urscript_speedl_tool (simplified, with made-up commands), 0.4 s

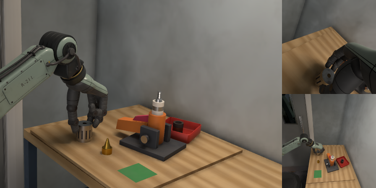R -130 391 979, 0 100 0, 56 1 83, 49, tips 19 22 148, 31 91 150, 8 90 150, -13 48 80. Camera 450, 2 29 96, 100 -8 0

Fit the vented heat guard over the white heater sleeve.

speedl(in_tool([0.000, 0.001, 0.023, 0.00, 0.00, 0.00]), a=5)
rq_move(175)
set_thumb([0.000, 0.004, 0.000])
set_index([0.000, -0.008, 0.000])
set_middle([0.000, -0.013, 0.000])
set_ring([0.000, 0.000, 0.000])
